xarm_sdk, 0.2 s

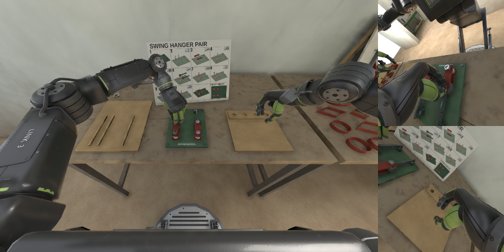R 435 -288 119, -1 -1 -100, 97 25 -1, 24, tips 15 27 124, 24 66 125, 6 66 125, -10 40 66, -21 39 59. L 475 60 55, -2 -4 -100, 78 63 -4, 6, tips 16 -37 123, 24 -58 125, 6 -59 125, -10 -42 58, -21 -41 53. Base. Head 0 50. Camera 99 -1 460, 64 0 -77, 0 -100 0
right.set_servo_cartesian([434.5, -287.5, 118.5, -179.6, 0.3, 104.5])
right.set_gripper_position(215)
right.move_thumb(15.4, 27.1, 124.0)
right.move_index(24.0, 66.5, 124.9)
right.move_middle(6.1, 66.3, 125.0)
right.move_ring(-9.8, 40.4, 66.0)
right.move_little(-21.0, 39.2, 59.2)
left.set_servo_cartesian([474.8, 59.7, 55.0, -177.6, 0.8, 129.0])
left.set_gripper_position(56)
left.move_thumb(15.9, -37.1, 123.2)
left.move_index(23.5, -57.5, 125.4)
left.move_middle(5.6, -59.3, 124.8)
left.move_ring(-9.9, -41.7, 58.1)
left.move_little(-21.5, -40.7, 52.6)
base.move(0.0, 0.0, 0.0)
head.move(0.0, 49.9)

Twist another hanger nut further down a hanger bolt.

right.set_servo_cartesian([434.9, -287.7, 119.4, -179.6, 0.3, 104.6])
right.set_gripper_position(214)
right.move_thumb(15.4, 26.6, 124.0)
right.move_index(24.0, 66.4, 124.9)
right.move_middle(6.9, 66.8, 125.2)
right.move_ring(-9.8, 40.6, 66.0)
right.move_little(-21.5, 39.3, 58.6)
left.set_servo_cartesian([475.6, 60.0, 53.3, -177.7, 0.1, 105.7])
left.set_gripper_position(62)
left.move_thumb(15.7, -35.8, 123.9)
left.move_index(23.4, -56.8, 124.8)
left.move_middle(6.2, -58.8, 124.8)
left.move_ring(-9.9, -41.3, 60.1)
left.move_little(-21.4, -40.2, 54.6)
base.move(0.1, -0.2, 0.0)
